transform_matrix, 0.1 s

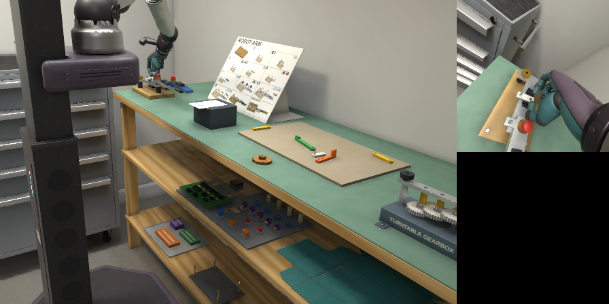R 469 552 925, -4 3 -100, 4 100 3, 9, tips 16 30 107, 18 62 108, 6 45 63, -10 43 56, -22 42 51. Base. Camera -318 -1189 1301, 53 77 -36, 83 -56 4
matrix: -0.998 0.037 -0.044 0.469 0.036 0.999 0.029 0.552 0.045 0.027 -0.999 0.925; gripper: 0.009; thumb: 0.016 0.030 0.107; index: 0.018 0.062 0.108; middle: 0.006 0.045 0.063; ring: -0.010 0.043 0.056; little: -0.022 0.042 0.051
base: 0.000 0.000 0.000

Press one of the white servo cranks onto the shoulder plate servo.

matrix: -0.999 0.045 -0.012 0.470 0.045 0.999 0.012 0.549 0.013 0.011 -1.000 0.926; gripper: 0.004; thumb: 0.017 0.032 0.107; index: 0.018 0.057 0.108; middle: 0.006 0.043 0.074; ring: -0.010 0.040 0.066; little: -0.021 0.039 0.060
